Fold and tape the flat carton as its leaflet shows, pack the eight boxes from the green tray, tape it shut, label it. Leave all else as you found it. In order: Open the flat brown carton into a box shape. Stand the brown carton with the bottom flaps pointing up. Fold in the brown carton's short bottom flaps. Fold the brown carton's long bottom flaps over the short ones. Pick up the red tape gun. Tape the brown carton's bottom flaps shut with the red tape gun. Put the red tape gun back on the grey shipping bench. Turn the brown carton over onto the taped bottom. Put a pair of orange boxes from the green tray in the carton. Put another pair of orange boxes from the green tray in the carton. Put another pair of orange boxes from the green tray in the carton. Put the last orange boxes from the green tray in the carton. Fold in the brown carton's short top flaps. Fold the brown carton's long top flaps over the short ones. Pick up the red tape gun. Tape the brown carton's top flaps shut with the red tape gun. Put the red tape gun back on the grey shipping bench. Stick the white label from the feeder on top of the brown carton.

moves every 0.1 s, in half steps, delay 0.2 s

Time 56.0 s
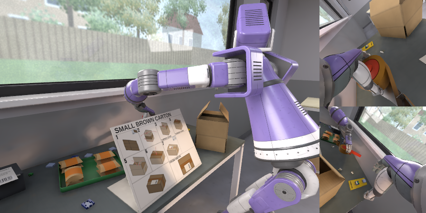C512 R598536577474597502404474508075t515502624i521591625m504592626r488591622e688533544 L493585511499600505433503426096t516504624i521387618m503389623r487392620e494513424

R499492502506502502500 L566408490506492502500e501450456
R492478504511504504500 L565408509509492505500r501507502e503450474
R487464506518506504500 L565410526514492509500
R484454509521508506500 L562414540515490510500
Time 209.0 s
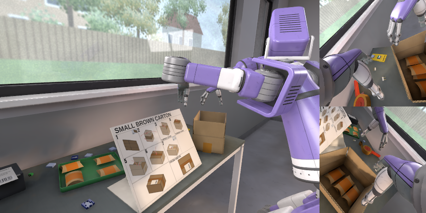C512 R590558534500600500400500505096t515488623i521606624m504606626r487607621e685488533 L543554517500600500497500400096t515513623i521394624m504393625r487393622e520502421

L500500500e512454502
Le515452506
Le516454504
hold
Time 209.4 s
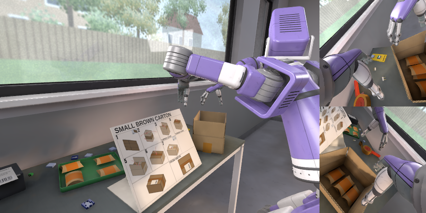C512 R590558534500600500400500505096t515488623i521606624m504606626r487607621e685488533 L543554517500600500497500400096t515513623i521394624m504393625r487393622e522492421

hold
hold
hold
hold
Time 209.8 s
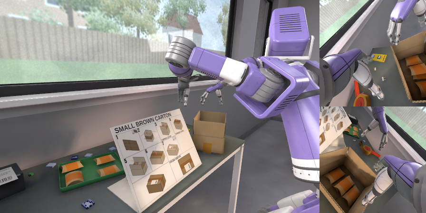C512 R590558534500600500400500505096t515488623i521606624m504606626r487607621e685488533 L543554517500600500497500400096t515513623i521394624m504393625r487393622e524489422

hold
B500502501
B501505502
B502508504
B504511505
B504514506
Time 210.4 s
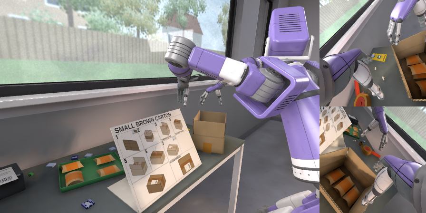C512 R588558533500600500400500504096t515488623i521606624m504606626r487607621e683488532 L541554515500600500498500400096t515513623i521394624m504393625r487393622e522489420

B505517508
B506520509
B507523511
B507525512
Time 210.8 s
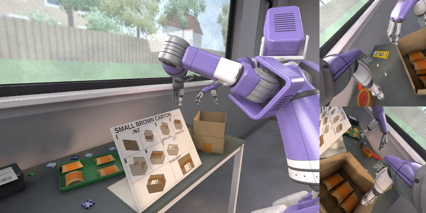C512 R578558529500600500400500502096t515488623i521606624m504606626r487607621e673488531 L532554511500600500500500400096t515513623i521394624m504393625r487393622e515489416

B507528513
B508530514
B509532515
B510535516
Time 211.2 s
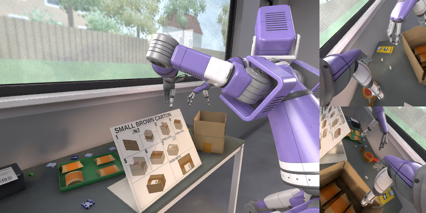C512 R563558523500600500400500498096t515488623i521606624m504606626r487607621e658488529 L517554503500600500504500400096t515513623i521394624m504393625r487393622e504489407

B510537517
B510537517
B510538518
B511540518
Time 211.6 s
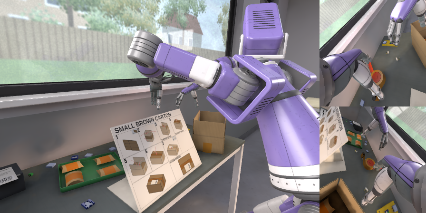C512 R543558514500600500400500493096t515488623i521606624m504606626r487607621e638488524 L498555492500600500509500400096t515513623i521394624m504393625r487393622e490489395

B511541519
B511541519
B511541519
B511541519
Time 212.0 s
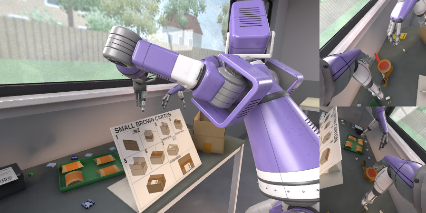C512 R521558503500600500401500488096t515488623i521606624m504606626r487607621e615488518 L478555478500600500514500401096t515513623i521394624m504393625r487393622e475489381

B511540519
B511539518
B511540518
B510539518
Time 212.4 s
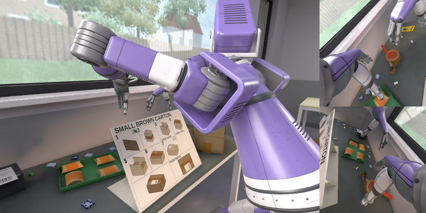C512 R500558490500600500402500482096t515488623i521606624m504606626r487607621e593488511 L458555463500600500520500402096t515513623i521394624m504393625r487393622e460489367

B510536517
B510534516
B509533515
B508531514
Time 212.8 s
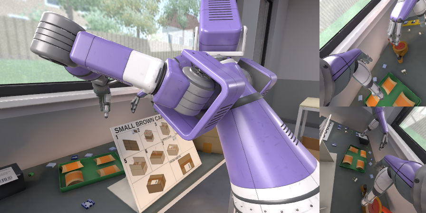C512 R481558478500600500403500478096t515488623i521606624m504606626r487607621e573488503 L441554449500600500525500403096t515513623i521394624m504393625r487393622e448489352

B508529514
B507526512
B507524511
B506521510
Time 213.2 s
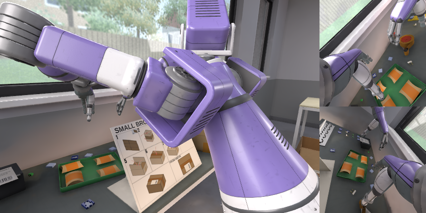C512 R467558467500600500404500474096t515488623i521606624m504606626r487607621e557488496 L427555436500600500529500404096t515513623i521394624m504393625r487393622e438489340

B505518509
B504515507
B503512505
B503509504
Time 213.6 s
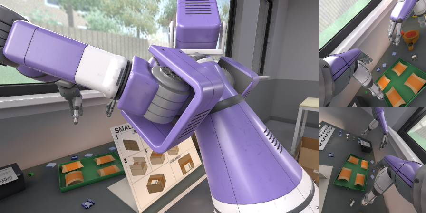C512 R458558460500600500404500471096t515488623i521606624m504606626r487607621e548488491 L419555428500600500531500405096t515513623i521394624m504393625r487393622e433489332

B502506503
hold
hold
hold
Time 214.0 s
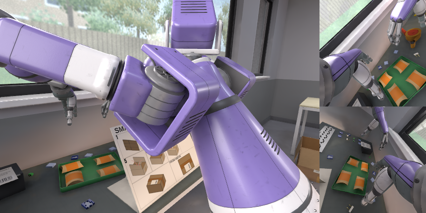C512 R454558457500600500405500470096t515488623i521606624m504606626r487607621e544488489 L416555425500600500532500405096t515513623i521394624m504393625r487393622e431489330

hold
hold
hold
hold
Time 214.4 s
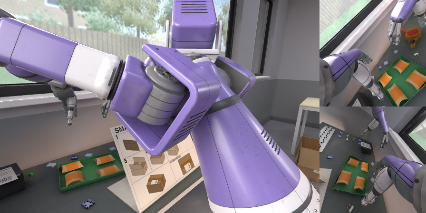C512 R455558458500600500405500470096t515488623i521606624m504606626r487607621e544488490 L416555426500600500532500405096t515513623i521394624m504393625r487393622e431489330

hold
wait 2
R498512489499496497500e490516503 L495514507499516502500e489528500
R495526475495492496500e480532508 L490530511499534504500e484548509
R489540462494488493500e466536505 L482548515498550506500e483556517
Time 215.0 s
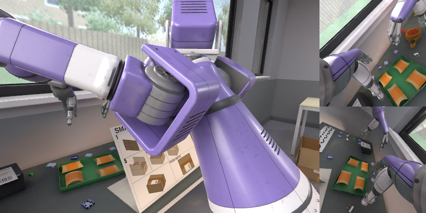C512 R455559457501600500405500469096t515488623i521606624m504606626r487607621e544489490 L416555426499600500528500404096t515513623i521394624m504393625r487393622e430491330

R486544457492484493500e458532497 L480552520499558508500e483554528
R488548451493482491500 L479558522498564510500e484562539
R490548452492484493500e473520498 L479556522498564510500e487562546
R490552452492484493500e454538492 L480560520499566508500e491562554
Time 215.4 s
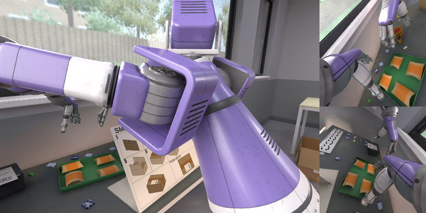C512 R452568448506600495409504459096t515488623i521606624m504606626r487607621e536496490 L412566430494600499489499401096t515513623i521394624m504393625r487393622e426503336

R486554457492486493500e454542492 L480562520499562508500
R490568458493486491500 L480576518499558508500
R491572460494486493500 L480578518499554508500
R492586465494488493500 L484590513499546508500
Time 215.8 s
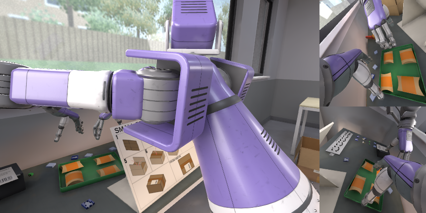C512 R450580438513599490414507449096t515488623i521606624m504606626r487607621e526504487 L408579434489599502447496415096t515513623i521394624m504393625r487393622e425516348

R493592472495492496500e462562482 L489596513499538508500
R496588477497492497500 L490590509500530506500
R495568483498494499500 L491570507500522504500
R499540491498498499500 L495540502499512502500
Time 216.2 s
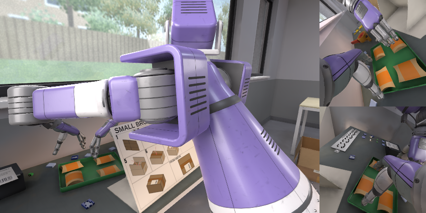C512 R449598432518598488418508443096t515488623i521606624m504606626r487607621e518517484 L405598437486599505425493434096t515513623i521394624m504393625r487393622e429529362

R499514497 L497514501499504502500
hold
hold
L500500500
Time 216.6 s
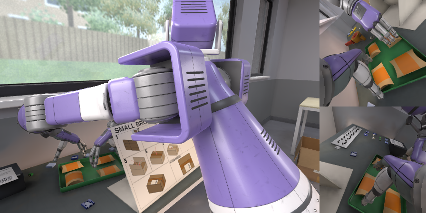C512 R449603430518598488419508442096t515488623i521606624m504606626r487607621e517522483 L404603437486599506422492438096t515513623i521394624m504393625r487393622e431533366

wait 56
R500502500 L500502500
R500516500 L500514500500504500500
R500530500 L501530503500506500500
R501538503 L503546503500508500500
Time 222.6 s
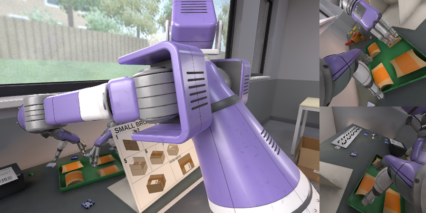C512 R449603431518598488419508442096t515488623i521606624m504606626r487607621e517522483 L404604437485599506422492438096t515513623i521394624m504393625r487393622e431533366

R501538503 L503550503500508500500
R500538500500498500500e495522492 L510534508
R500536500 L519514513
R500524500 L520506514
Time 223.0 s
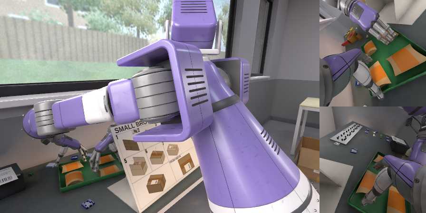C512 R449611431518597488419508442096t515488623i521606624m504606626r487607621e516528481 L405613438486599507418493443096t515513623i521394624m504393625r487393622e435539373

L515508510
L506508507
L498508499
Rm499501500
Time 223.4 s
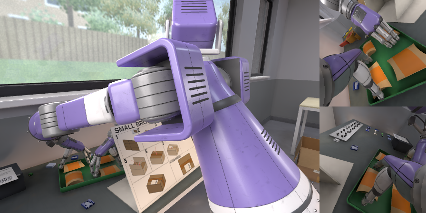C512 R449615431518598487419507441096t515488623i521606624m504606625r487607621e516530481 L409615440486599507418492443096t515513623i521394624m504393625r487393622e435540373

L498502499
Rm499502500
hold
hold
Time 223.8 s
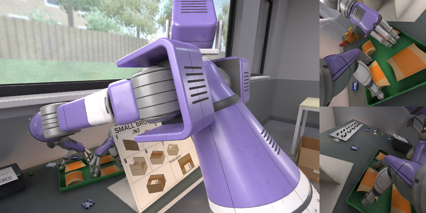C512 R449615431518598487419507441096t515488623i521606624m504606625r487607621e516530481 L408615440486599507418492443096t515513623i521394624m504393625r487393622e436540373

hold
Rt500511501i500495501m500495500r500494500 Lt500495501i500505501m500505500r500505500
Rt500516501i500490501m500489500r500489500 Lt500490501i500511501m500510500r500511500
Rt500511501i500488500m500488500r500488500 Lt500490501m500513500r500512500
Rt499502501i500496500m500487501r500489500 Lt500489500i500511500m500512500r500511500
